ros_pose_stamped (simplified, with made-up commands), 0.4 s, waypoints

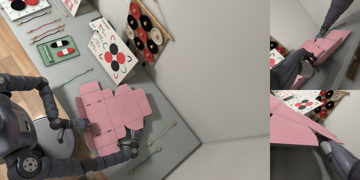R 690 -285 769, 33 35 -88, 60 64 48, 28, tips 56 104 75, 27 144 97, 4 150 106, -17 145 97, -40 123 85. L 387 -132 839, 37 -16 -91, -83 39 -41, 6, tips 18 -35 124, 25 -59 125, 4 -54 124, -12 -50 121, -28 -55 109. Camera 382 -348 2169, 31 21 -93, 85 -49 17
right_pose: {position: {x: 0.6902, y: -0.2848, z: 0.7694}, orientation: {x: 0.359, y: 0.900, z: 0.231, w: 0.089}}
right_gripper: {position: 0.0280}
right_thumb: {thumb_x: 0.0557, thumb_y: 0.1038, thumb_z: 0.0747}
right_index: {index_x: 0.0268, index_y: 0.1437, index_z: 0.0965}
right_middle: {middle_x: 0.0044, middle_y: 0.1500, middle_z: 0.1064}
right_ring: {ring_x: -0.0174, ring_y: 0.1448, ring_z: 0.0974}
right_little: {little_x: -0.0397, little_y: 0.1228, little_z: 0.0850}
left_pose: {position: {x: 0.3867, y: -0.1318, z: 0.8387}, orientation: {x: -0.525, y: 0.825, z: -0.172, w: 0.116}}
left_gripper: {position: 0.0063}
left_thumb: {thumb_x: 0.0181, thumb_y: -0.0354, thumb_z: 0.1244}
left_index: {index_x: 0.0251, index_y: -0.0592, index_z: 0.1249}
left_middle: {middle_x: 0.0039, middle_y: -0.0542, middle_z: 0.1243}
left_ring: {ring_x: -0.0123, ring_y: -0.0502, ring_z: 0.1206}
left_little: {little_x: -0.0279, little_y: -0.0553, little_z: 0.1089}

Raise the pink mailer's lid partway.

right_pose: {position: {x: 0.6899, y: -0.2848, z: 0.7695}, orientation: {x: 0.359, y: 0.900, z: 0.231, w: 0.090}}
right_thumb: {thumb_x: 0.0556, thumb_y: 0.1041, thumb_z: 0.0748}
right_index: {index_x: 0.0268, index_y: 0.1438, index_z: 0.0964}
right_middle: {middle_x: 0.0044, middle_y: 0.1532, middle_z: 0.1021}
right_ring: {ring_x: -0.0174, ring_y: 0.1448, ring_z: 0.0973}
right_little: {little_x: -0.0397, little_y: 0.1229, little_z: 0.0849}
left_pose: {position: {x: 0.3866, y: -0.1318, z: 0.8388}, orientation: {x: -0.525, y: 0.825, z: -0.172, w: 0.117}}
left_gripper: {position: 0.0337}
left_thumb: {thumb_x: 0.0149, thumb_y: -0.0225, thumb_z: 0.1245}
left_index: {index_x: 0.0215, index_y: -0.0711, index_z: 0.1254}
left_middle: {middle_x: 0.0039, middle_y: -0.0713, middle_z: 0.1253}
left_ring: {ring_x: -0.0124, ring_y: -0.0720, ring_z: 0.1214}
left_little: {little_x: -0.0281, little_y: -0.0738, little_z: 0.1094}
